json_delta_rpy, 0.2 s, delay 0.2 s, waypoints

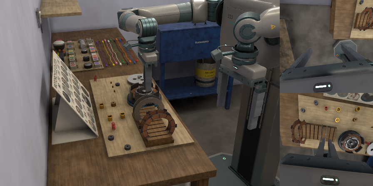R 532 -55 983, -1 0 -100, -17 -98 1, 16. L 455 393 1080, 0 0 -100, 0 -100 0, 128. Base. Camera 1021 977 1552, -36 -81 -46, -91 41 -2

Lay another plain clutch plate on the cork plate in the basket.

{"right": {"position": {"x": 1.2, "y": 4.3, "z": -5.4}, "rotation": {"roll": 0.2, "pitch": -0.1, "yaw": 0.0}}, "left": {"position": {"x": -0.1, "y": -1.0, "z": 0.3}, "rotation": {"roll": 0.1, "pitch": -0.1, "yaw": 0.0}}, "base": {"forward": 0.1, "left": 0.4, "turn_left": 0.0}}
